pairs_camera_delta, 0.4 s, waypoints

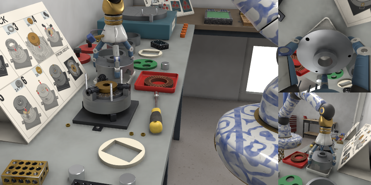R -85 -92 1071, -1 90 43, -18 -42 89, 125, tips 0 -70 147, 61 36 147, -61 35 147. Base. Camera 426, 0 -91 -42

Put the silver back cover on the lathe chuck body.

position x=+0 y=-61 z=-44 rotation rx=+0.0 ry=-6.0 rz=-2.8 grip=-15 thumb thumb_x=+0 thumb_y=+31 thumb_z=+1 index index_x=-43 index_y=-25 index_z=-3 middle middle_x=+43 middle_y=-25 middle_z=-3 | base forward=+0 left=+0 turn_left=+0.0
